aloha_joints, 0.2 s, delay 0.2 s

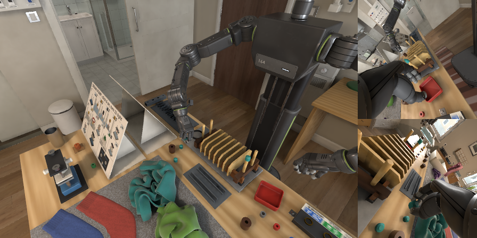R joints 62 34 -82 77 93 -46 -53, 540 -89 115, 15 -2 -99, 13 99 0, 11, tips 11 27 105, 21 50 106, 5 50 105, -8 33 51, -17 33 46. L joints 97 85 -119 107 122 -52 -74, 369 341 186, 1 1 -100, -22 98 1, 29, tips 13 -19 104, 20 -60 105, 5 -60 105, -8 -34 55, -18 -33 50. Torso joints 816. Base. Camera 917 368 734, -46 -61 -65, -79 61 -2
[1.693, 1.489, -2.085, 1.870, 2.123, -0.914, -1.289, 0.35, 0.013, -0.019, 0.104, 0.020, -0.060, 0.105, 0.005, -0.060, 0.105, -0.008, -0.034, 0.055, -0.018, -0.033, 0.050, 1.086, 0.598, -1.427, 1.350, 1.623, -0.807, -0.924, 0.13, 0.011, 0.027, 0.105, 0.021, 0.050, 0.106, 0.005, 0.050, 0.105, -0.008, 0.033, 0.051, -0.017, 0.033, 0.046, 0.816, 0.000, 0.000, 0.000]

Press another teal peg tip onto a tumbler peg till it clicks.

[1.693, 1.487, -2.085, 1.869, 2.123, -0.914, -1.289, 0.36, 0.013, -0.019, 0.104, 0.020, -0.060, 0.105, 0.005, -0.060, 0.105, -0.008, -0.034, 0.054, -0.018, -0.033, 0.049, 1.158, 0.812, -1.465, 1.836, 1.489, -0.813, -0.548, 0.00, 0.014, 0.042, 0.101, 0.019, 0.040, 0.103, 0.005, 0.045, 0.103, -0.008, 0.033, 0.049, -0.018, 0.033, 0.044, 0.816, 0.000, 0.000, 0.000]
